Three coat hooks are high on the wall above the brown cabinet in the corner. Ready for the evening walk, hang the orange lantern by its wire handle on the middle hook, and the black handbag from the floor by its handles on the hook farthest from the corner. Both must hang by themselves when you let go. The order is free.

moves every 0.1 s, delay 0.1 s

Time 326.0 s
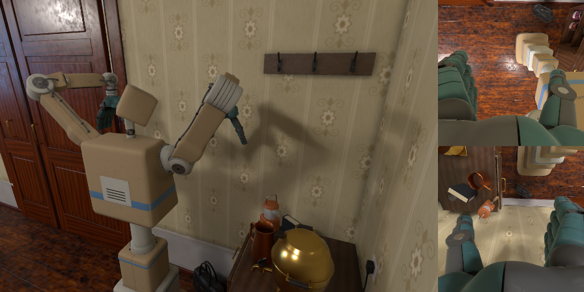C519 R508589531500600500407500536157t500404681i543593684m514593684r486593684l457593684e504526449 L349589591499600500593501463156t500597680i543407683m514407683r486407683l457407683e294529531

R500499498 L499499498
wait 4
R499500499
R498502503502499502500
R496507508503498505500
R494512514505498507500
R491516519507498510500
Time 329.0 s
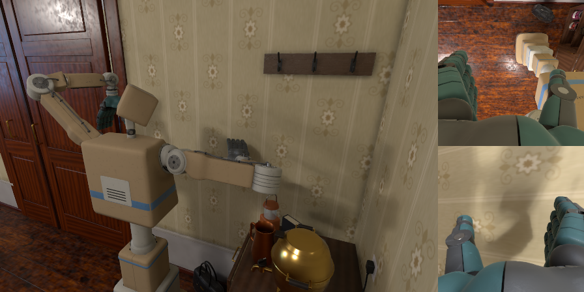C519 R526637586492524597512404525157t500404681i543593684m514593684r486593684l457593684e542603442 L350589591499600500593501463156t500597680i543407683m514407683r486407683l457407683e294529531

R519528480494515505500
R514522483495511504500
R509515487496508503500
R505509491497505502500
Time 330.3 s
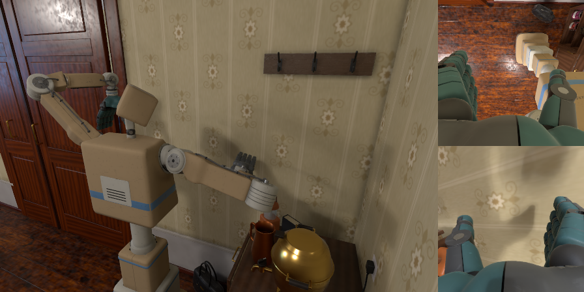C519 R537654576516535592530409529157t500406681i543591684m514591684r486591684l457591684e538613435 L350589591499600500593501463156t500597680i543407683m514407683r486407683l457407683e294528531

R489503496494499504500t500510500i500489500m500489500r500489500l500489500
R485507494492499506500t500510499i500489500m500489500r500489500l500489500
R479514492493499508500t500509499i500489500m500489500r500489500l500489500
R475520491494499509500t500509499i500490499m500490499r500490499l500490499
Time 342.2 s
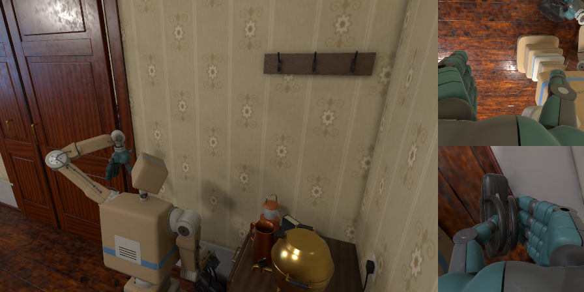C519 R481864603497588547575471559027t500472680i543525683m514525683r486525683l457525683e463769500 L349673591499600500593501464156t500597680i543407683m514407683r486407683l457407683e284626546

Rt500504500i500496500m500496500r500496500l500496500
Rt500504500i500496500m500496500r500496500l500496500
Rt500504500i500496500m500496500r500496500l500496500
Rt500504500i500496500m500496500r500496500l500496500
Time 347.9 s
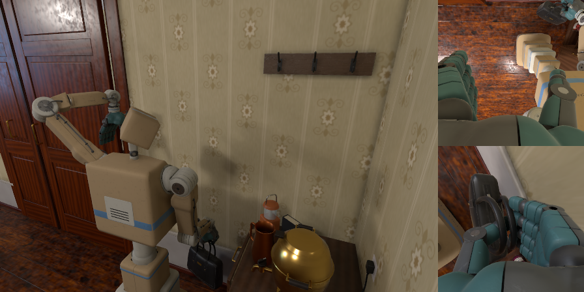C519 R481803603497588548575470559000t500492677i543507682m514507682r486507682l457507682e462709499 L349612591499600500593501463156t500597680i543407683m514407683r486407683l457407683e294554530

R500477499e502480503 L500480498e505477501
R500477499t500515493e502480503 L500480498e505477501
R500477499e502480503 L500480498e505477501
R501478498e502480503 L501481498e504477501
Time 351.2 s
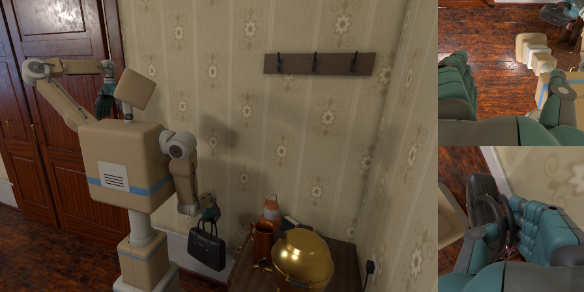C519 R485758603497591541570473566000t500491678i543506682m514506682r486506682l457506682e464667502 L349573591499600500593501463156t500597680i543407683m514407683r486407683l457407683e293512530

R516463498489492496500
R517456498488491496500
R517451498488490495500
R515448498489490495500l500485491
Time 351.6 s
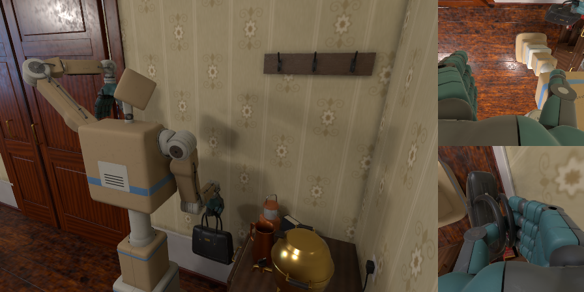C519 R491744602499596529559477577000t500491678i543506682m514506682r486506682l457506682e468666504 L349573591499600500593501463156t500597680i543407683m514407683r486407683l457407683e293512530

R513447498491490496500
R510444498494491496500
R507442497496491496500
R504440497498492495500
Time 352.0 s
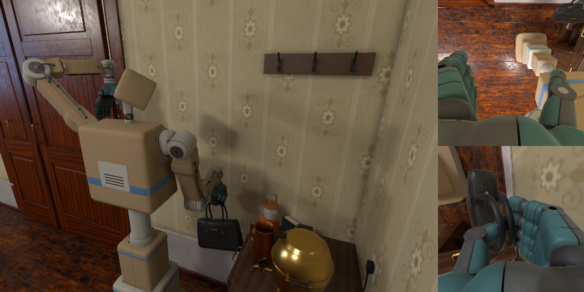C519 R497723602502597523546479586000t500491679i543506682m514506682r486506682l457506682e471665507 L349573591499600500593501463156t500597680i543407683m514407683r486407683l457407683e293512530

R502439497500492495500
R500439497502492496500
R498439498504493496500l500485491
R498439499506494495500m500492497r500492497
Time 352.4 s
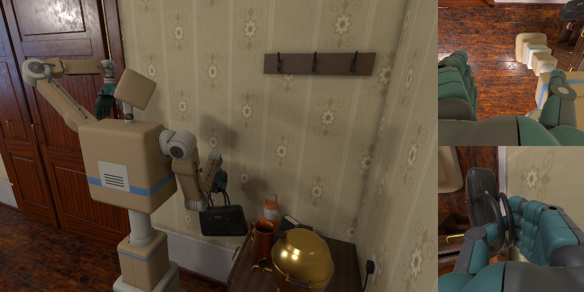C519 R498698601505595529533471590000t500491679i543506682m514506682r486506682l457506682e472665507 L349573591499600500593501463156t500597680i543407683m514407683r486407683l457407683e293512530

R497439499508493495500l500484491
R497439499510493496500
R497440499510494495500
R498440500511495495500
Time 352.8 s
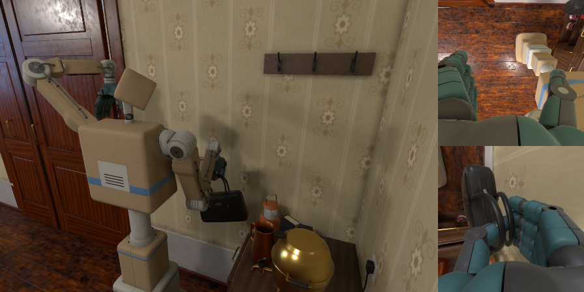C519 R496673602506589545522454586000t500491678i543506682m514506682r486506682l457505682e474664507 L349573591499600500593501463156t500597680i543407683m514407683r486407683l457407683e293512530

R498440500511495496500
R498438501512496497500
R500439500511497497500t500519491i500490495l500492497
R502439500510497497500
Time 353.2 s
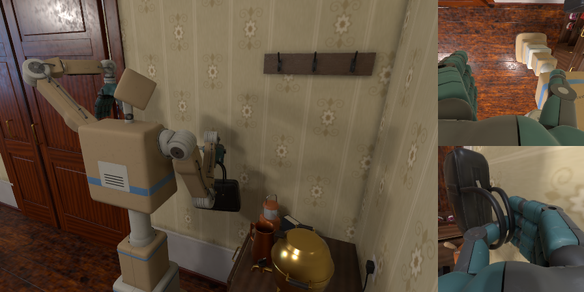C519 R494648603507578563514437577000t500491679i543505682m514505682r486505682l457505682e482662510 L349573591499600500593501463156t500597680i543407683m514407683r486407683l457407683e293512530

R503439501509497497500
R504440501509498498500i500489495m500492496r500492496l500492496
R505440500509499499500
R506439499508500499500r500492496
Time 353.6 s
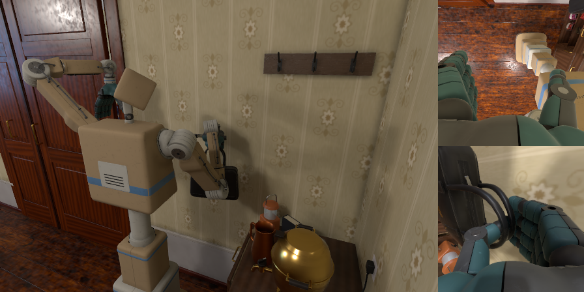C519 R495623603508567574508425566000t500492678i543505682m514505682r486505682l457505682e500652517 L349573591499600500593501463156t500597680i543407683m514407683r486407683l457407683e293512530

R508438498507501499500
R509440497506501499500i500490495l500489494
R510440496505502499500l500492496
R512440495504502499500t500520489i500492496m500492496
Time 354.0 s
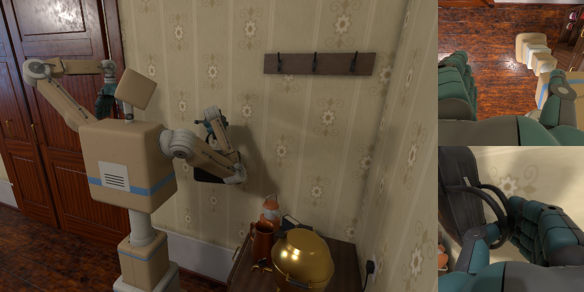C519 R498598604509558581508418557000t500492678i543505682m514505682r486505682l457505682e522632522 L350573591499600500593501463156t500597680i543407683m514407683r486407683l457407683e293513530

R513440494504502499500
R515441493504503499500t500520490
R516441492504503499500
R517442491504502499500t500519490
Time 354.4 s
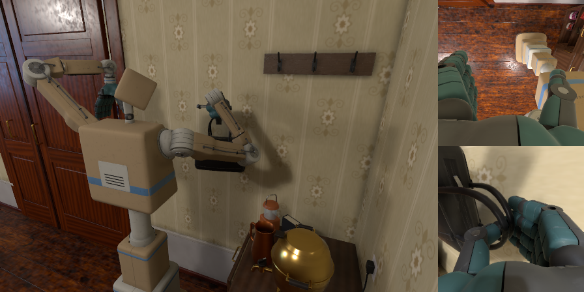C519 R504574602513552584509415552000t500492678i543505682m514505682r486505682l457505682e537605522 L350573591499600500593501463156t500597680i543407683m514407683r486407683l457407683e293513530

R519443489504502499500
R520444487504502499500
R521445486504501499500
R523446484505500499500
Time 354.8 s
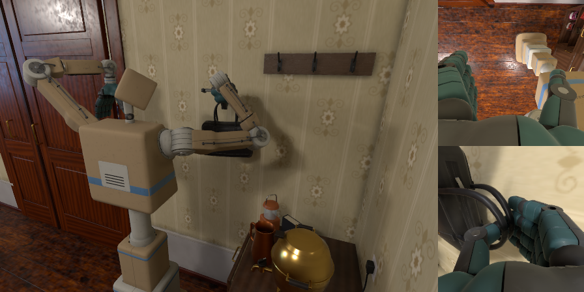C519 R513550598517548586509412547000t500492678i543505682m514505682r486505682l457505682e545583514 L350573591499600500593501463156t500597680i543407683m514407683r486407683l457407683e293513530

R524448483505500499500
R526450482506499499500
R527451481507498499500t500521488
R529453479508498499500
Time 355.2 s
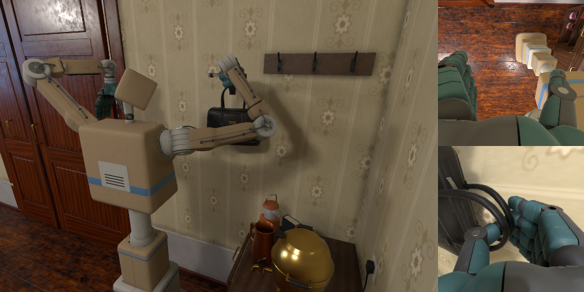C519 R524529591517541590508409540000t500492678i543505682m514505682r486505682l457505682e549567499 L350573591499600500593501463156t500597680i543407683m514407683r486407683l457407683e293513530

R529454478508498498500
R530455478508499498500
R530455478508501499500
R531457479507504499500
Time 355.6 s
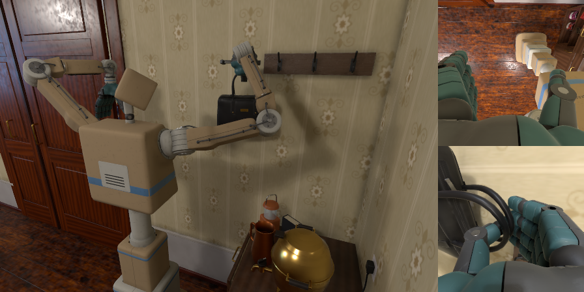C519 R537509582514531594506405530000t500492678i543505682m514505682r486505682l457505682e548558481 L350572591499600500593501463156t500597680i543407683m514407683r486407683l457407683e293512530

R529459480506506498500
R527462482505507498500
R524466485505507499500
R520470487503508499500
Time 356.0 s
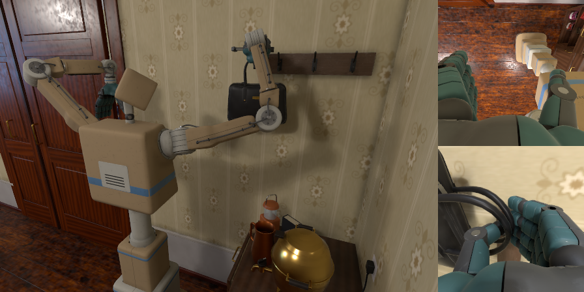C519 R552493574521522595506402521000t500492678i543505682m514505682r486505682l457505682e547553480 L350573591499600500593501463156t500597680i543407683m514407683r486407683l457407683e293513531

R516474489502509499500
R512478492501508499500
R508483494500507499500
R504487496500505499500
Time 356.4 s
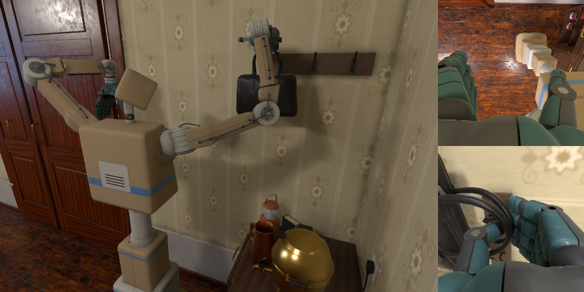C519 R562482569532519593507402517000t500492678i543505682m514505682r486505682l457505682e546549489 L350573591499600500593501463156t500597680i543407683m514407683r486407683l457407683e293513531

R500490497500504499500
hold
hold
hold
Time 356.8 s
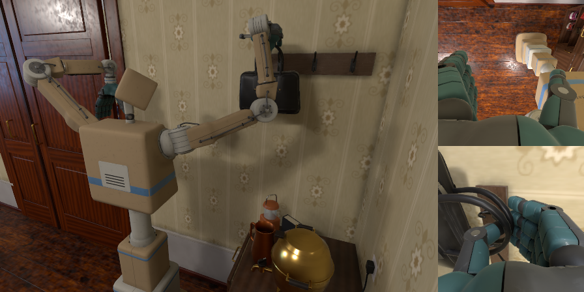C519 R564479568537519591508402517000t500492678i543505682m514505682r486505682l457505682e545547493 L350573591499600500593501463156t500597680i543407683m514407683r486407683l457407683e293513531

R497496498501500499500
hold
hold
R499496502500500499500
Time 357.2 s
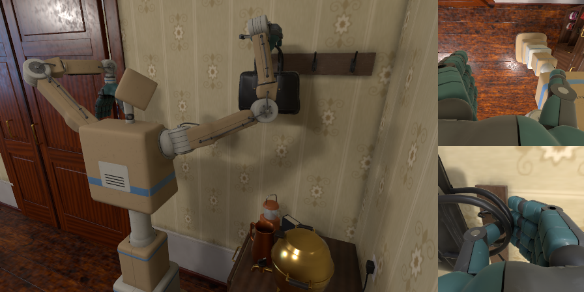C519 R564479568537518591507402516000t500491678i543505682m514505682r486505682l457505682e545548492 L350573591499600500593501463156t500597680i543407683m514407683r486407683l457407683e293513531

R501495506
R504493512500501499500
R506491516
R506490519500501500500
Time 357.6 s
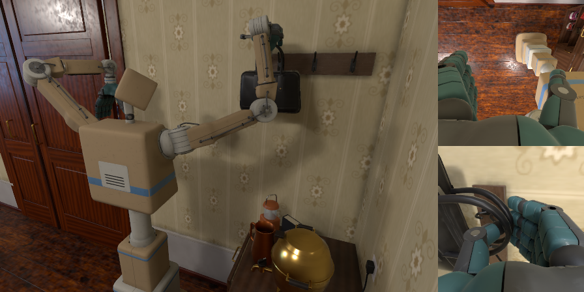C519 R566479571538517591507401516000t500491678i543505682m514505682r486505682l457505682e545547496 L350573591499600500593501463156t500597680i543407683m514407683r486407683l457407683e293513531

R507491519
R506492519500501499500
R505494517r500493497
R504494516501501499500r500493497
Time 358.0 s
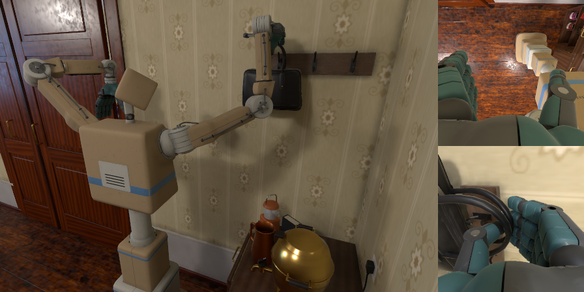C519 R571477580539518590508402516000t500491678i543504682m514504682r486504682l457504682e542545506 L350573591499600500593501463156t500597680i543407683m514407683r486407683l457407683e293513531

R505496516
R505497516
R504498517
R504498516
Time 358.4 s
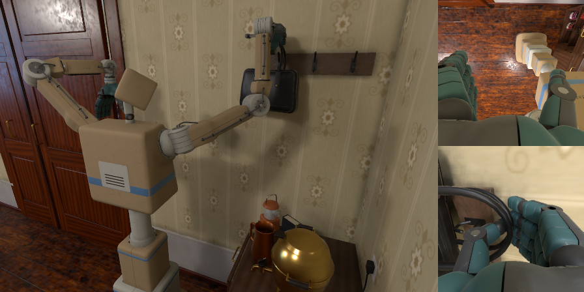C519 R574476588540517590507401515000t500492677i543504682m514504682r486504682l457504682e540545512 L350573591499600500593501463156t500597680i543407683m514407683r486407683l457407683e293513530

R504502514
R502505507
R499505501
R497505496
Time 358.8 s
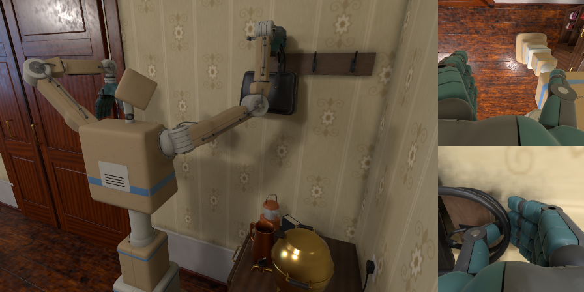C519 R576479594540517590507401515000t500492677i543504682m514505682r486505682l457504682e539547515 L350573591499600500593501463156t500597680i543407683m514407683r486407683l457407683e293512530

R496506494500500500500
R495505494
R495502494t500517492i500494498m500495498r500495498l500494498
R495500495t500511495i500497499m500498499r500498499l500497499
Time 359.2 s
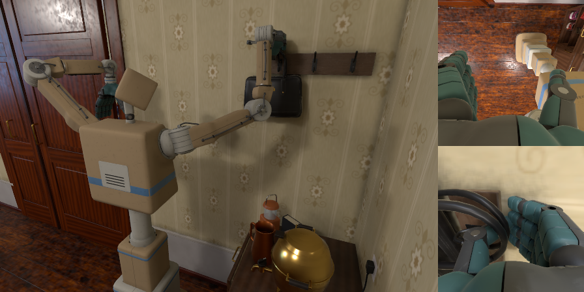C519 R576483593540516590507401514000t500492677i543505682m514505682r486505682l457504682e542551511 L350573591499600500593501463156t500597680i543407683m514407683r486407683l457407683e293513530

R496500497t500506498i500499500m500500499r500500499l500499500
Rt500501500i500501500m500503500r500503500l500501500
Rt500496502i500502501m500504501r500504501l500502501
Rm500504501
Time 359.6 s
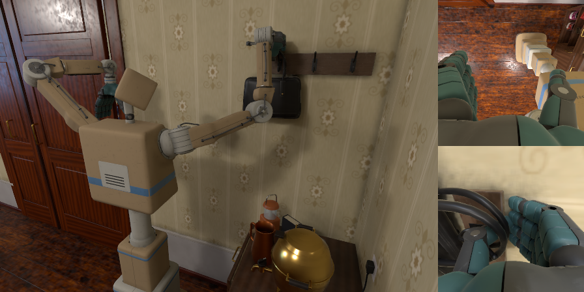C519 R575484592540515590507401514000t500491678i543506682m514506682r486506682l457506682e543552510 L350573591499600500593501463156t500597680i543407683m514407683r486407683l457407683e293513531

Rt500497501r500503501
Rt500501499i500499500m500501500r500501500l500499500
Rt500486503i500514503m500516503r500516503l500514503
R499501500t500462506i500534505m500536505r500536505l500534505
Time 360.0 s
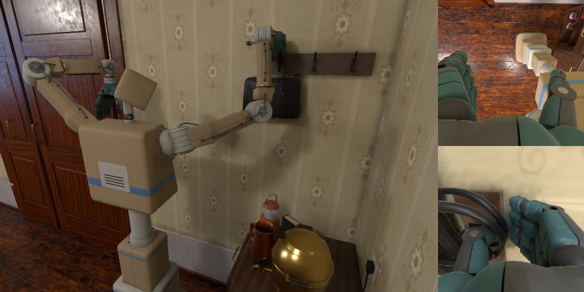C519 R575483591540515591506401514000t500488679i543508683m514508683r486508683l457508683e543552510 L350573591499600500593501463156t500597680i543407683m514407683r486407683l457407683e293512530

R498503500t500445504i500554502m500556502r500556502l500554502
R499508502t500439500i500552497m500554497r500554497l500552497
R501514505t500436497m500536496r500536496l500535496
R501509502t500458494
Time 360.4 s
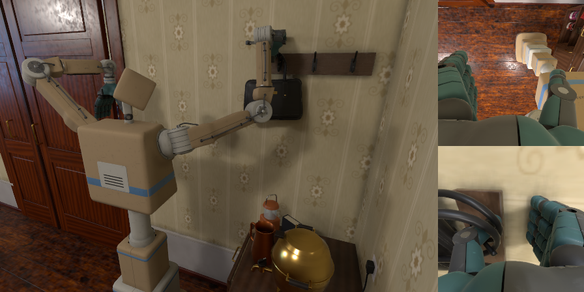C519 R575484591540515591506401514077t500454684i543557687m514557687r486557687l457557687e543553509 L349573590499600500593501463156t500597680i543407683m514407683r486407683l457407683e294512530

R499506498t500477495i500507499
R498506498t500494498i500503499
R498506498t500503501i500502499m500500499r500500499
R498505498t500506502
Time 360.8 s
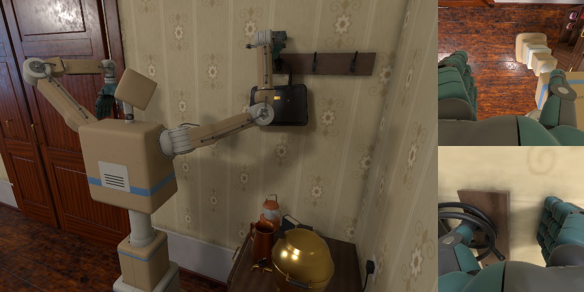C519 R575487592539515591506401514131t500417679i543574684m514574684r486574684l457574684e545555507 L350573591499600500593501463156t500597680i543407683m514407683r486407683l457407683e294512530

R497505497i500500499
R497505496
R496504494t500502500
R496503492
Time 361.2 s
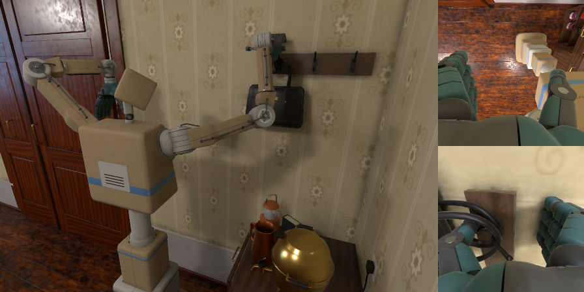C519 R575490591540516590507401515126t500422680i543574683m514574683r486574683l457574683e546557504 L350573591499600500593501463156t500597680i543407683m514407683r486407683l457407683e293512530

R494502488499501500500
R492501485499502500500
R490499481499503501500
R488497479498503501500
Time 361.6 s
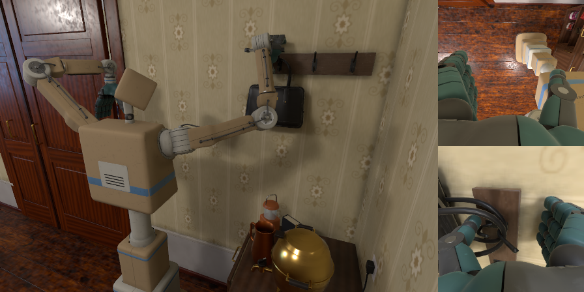C519 R573492587541517589507401515125t500423680i543574683m514574683r486574683l457574683e547558498 L350573591499600500593501463156t500597680i543407683m514407683r486407683l457407683e293512530

R487496478498504501500
R486496478498505501500
R483497479499507500500
R481497481500510499500
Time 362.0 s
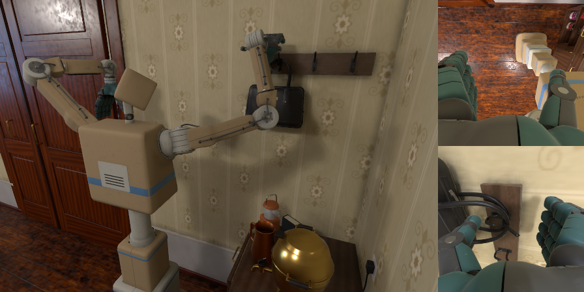C519 R569492578547520586510402517125t500423680i543574683m514574683r486574683l457574683e547555494 L350573591499600500593501463156t500597680i543407683m514407683r486407683l457407683e294512530

R479497484501512499500
R478497487502513499500
R482497491501510499500
R487498495501506499500
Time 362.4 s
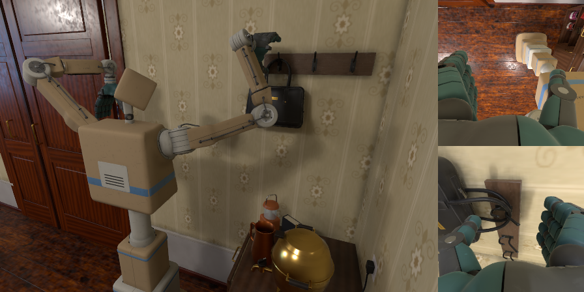C519 R561491570561517577511401513125t500423680i543574683m514574683r486574683l457574683e546554499 L350573591499600500593501463156t500597680i543407683m514407683r486407683l457407683e294512530

R494498497500503500500
R498498497
hold
hold
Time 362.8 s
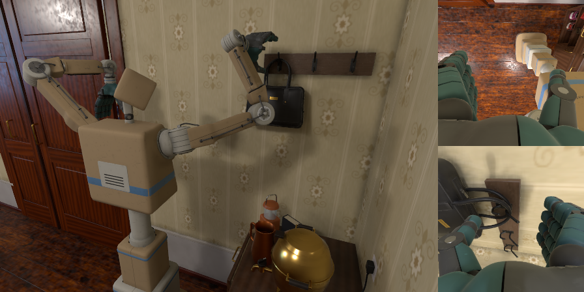C519 R558491569565516574511401512125t500423680i543574683m514574683r486574683l457574683e545554504 L350573591499600500593501463156t500597680i543407683m514407683r486407683l457407683e294512530

hold
hold
R498499499
R497499498
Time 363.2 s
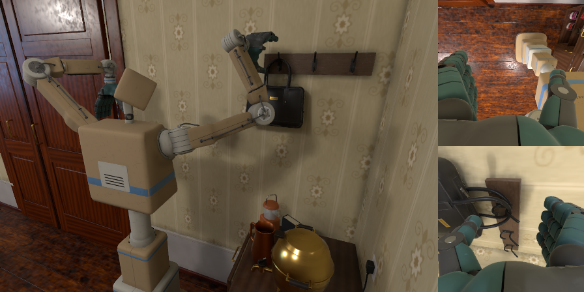C519 R558491569565517574511401512125t500423680i543574683m514574683r486574683l457574683e545554504 L350573591499600500593501463156t500597680i543407683m514407683r486407683l457407683e294512530

hold
hold
hold
hold
R499500498500502499500t500497500i500503500m500503500r500503500l500503500
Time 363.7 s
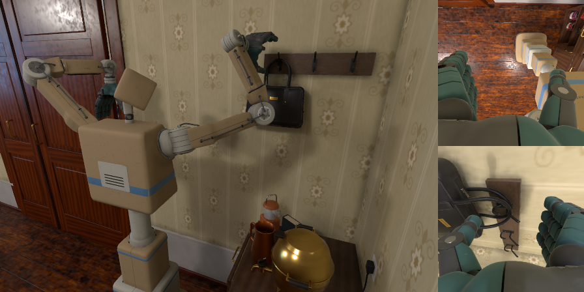C519 R557491569565517574511401512125t500423680i543574683m514574683r486574683l457574683e545554504 L350573591499600500593501463156t500597680i543407683m514407683r486407683l457407683e294512530

R500503498500503497500
R500508498501505495500
R502512497501507493500
R504518497500510491500
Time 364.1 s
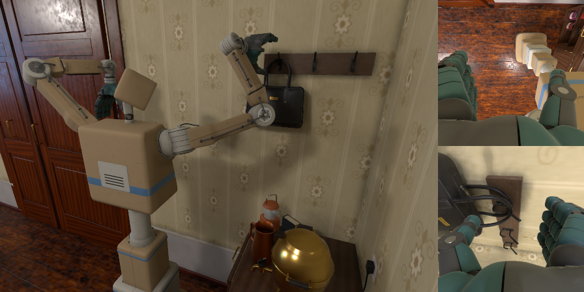C519 R558493569570513571508401511129t500421680i543576683m514576683r486576683l457576683e546556503 L350573591499600500593501463156t500597680i543407683m514407683r486407683l457407683e294512530

R505523496500512489500
R505527495500513488500
R505529494500513488500
R504533493500513489500
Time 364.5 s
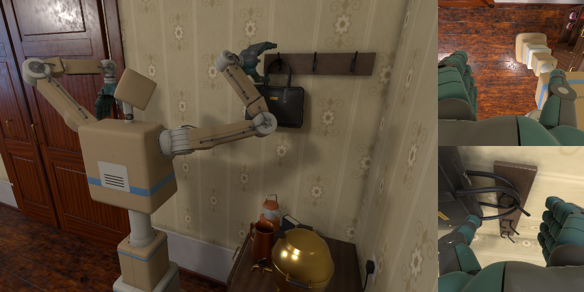C519 R561503568582501558493401510130t500420680i543576683m514576683r486576683l457576683e548567501 L350573591499600500593501463156t500597680i543407683m514407683r486407683l457407683e294512530

R504537491501514490500
R504541490501514490500
R505545489501514491500
R504548489501514493500
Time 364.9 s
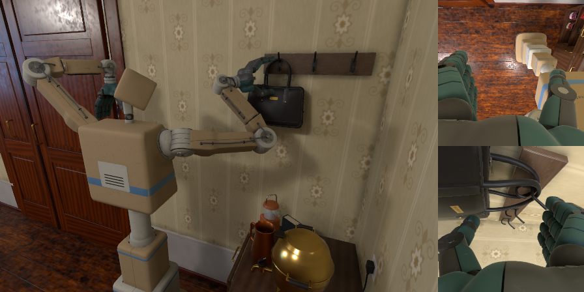C519 R563519565590485540479403512130t500420680i543576683m514576683r486576683l457576683e549586501 L350573591499600500593501463156t500597680i543407683m514407683r486407683l457407683e294512530

R503550488501513495500
R502551488501512496500
R500551488500512496500
R499552488498511497500
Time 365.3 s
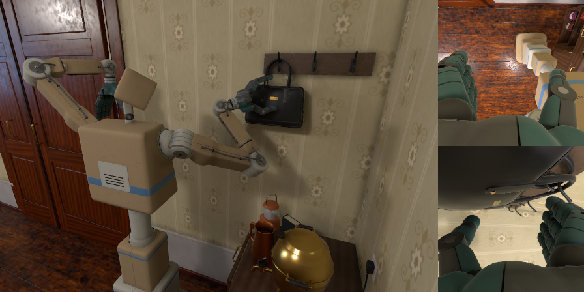C519 R564541560594475523472405515130t500420680i543576683m514576683r486576683l457576683e540617503 L350573591499600500593501463156t500597680i543407683m514407683r486407683l457407683e294512530

R497552488496509498500
R497552489495508498500
R496552490494507499500
R496552492492506500500
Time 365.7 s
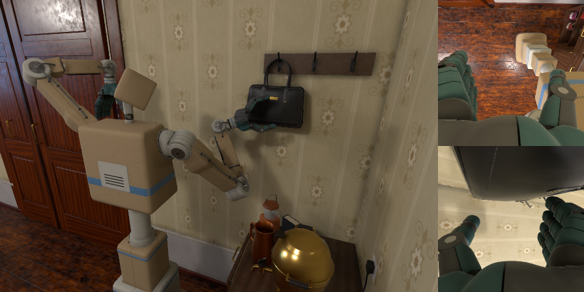C519 R563564555595472511470407523130t500420680i543576683m514576683r486576683l457576683e519646498 L349573591499600500593501463156t500597680i543407683m514407683r486407683l457407683e294512530

R496551492491505500500
R497551493491505501500
R497552493490504501500
R499553495488502501500
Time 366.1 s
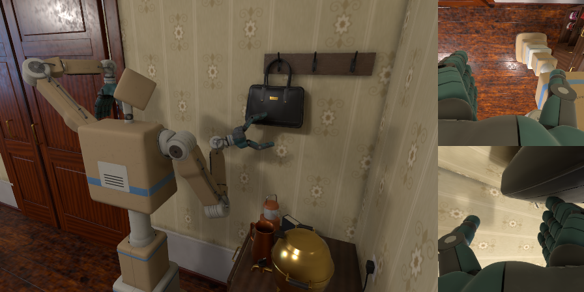C519 R562588552596473507472411537130t500420680i543576683m514576683r486576683l457576683e495663487 L349573591499600500593501463156t500597680i543407683m514407683r486407683l457407683e294512530

R500555496487502501500
R501552497488501501500
R502552497487501501500
R502552497486500501500
